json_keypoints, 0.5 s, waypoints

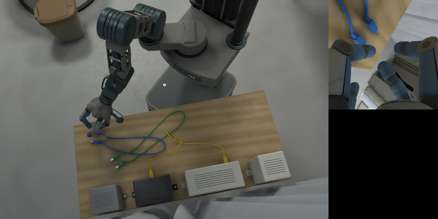R 610 -145 71, 75 -16 -64, 41 -65 64, 12, tips 0 -31 157, 38 0 157, 0 0 144, -87 0 157. Base. Camera 632 345 1211, -23 -23 -95, -59 81 -5
{"arm": {"points": [519.8, -126.4, 148.0, 603.5, -135.1, 61.1, 616.5, -155.5, 81.4], "thumb": [0.0, -30.5, 157.3], "index": [38.5, 0.0, 157.1], "middle": [0.0, 0.1, 144.2], "ring": [-86.5, 0.0, 157.4]}, "base": [0.0, 0.0, 0.000]}

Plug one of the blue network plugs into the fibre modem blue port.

{"arm": {"points": [519.8, -126.6, 148.1, 605.8, -138.9, 64.8, 614.2, -152.0, 77.8], "index": [38.2, 0.0, 157.1], "middle": [0.0, -20.9, 122.1], "ring": [-74.4, 0.0, 158.2]}, "base": [0.2, 0.0, 0.000]}
